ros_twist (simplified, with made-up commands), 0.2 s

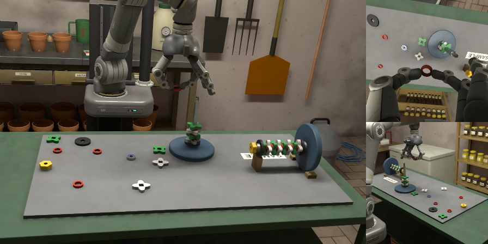R 583 198 262, 1 0 -100, -11 99 0, 21, tips 0 -24 158, 30 105 171, 0 20 160, -30 105 171. Base. Camera 1807 -28 713, -89 19 -41, 16 98 9

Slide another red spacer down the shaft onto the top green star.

twist: {linear: {x: -0.097, y: 0.192, z: -0.046}, angular: {x: -0.01, y: 0.04, z: 0.46}}
gripper: {position: 0.006}
thumb: {thumb_x: 0.000, thumb_y: 0.000, thumb_z: 0.000}
index: {index_x: 0.000, index_y: 0.000, index_z: 0.000}
middle: {middle_x: 0.000, middle_y: 0.000, middle_z: 0.000}
ring: {ring_x: 0.000, ring_y: 0.000, ring_z: 0.000}
cmd_vel: {linear: {x: 0.000, y: 0.000}, angular: {z: 0.00}}
